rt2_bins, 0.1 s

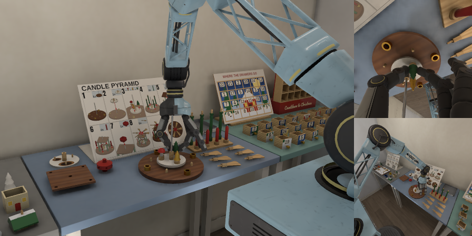R 720 -32 74, -19 7 -98, -54 -84 4, 16, tips 0 -20 175, 30 95 176, 0 18 177, -30 100 175. Camera -199 604 534, 78 -54 -30, -56 -83 3

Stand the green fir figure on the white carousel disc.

0 128 128 125 128 128 128 253 128 128 128 128 128 128 128 128 128 128 128 128
